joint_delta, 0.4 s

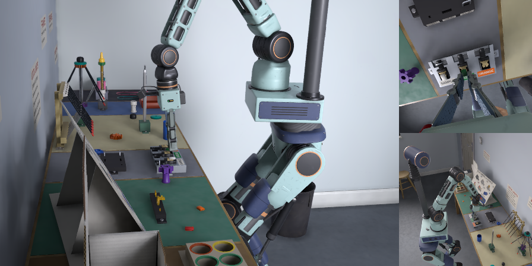R joints -26 33 4 120 0 32 19, 362 195 803, -10 -1 -99, 16 -99 0, 13. Torso joints 323. Base. Camera 346 1745 1322, -4 -95 -30, -100 3 4

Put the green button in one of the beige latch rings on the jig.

R498516498495500494505494
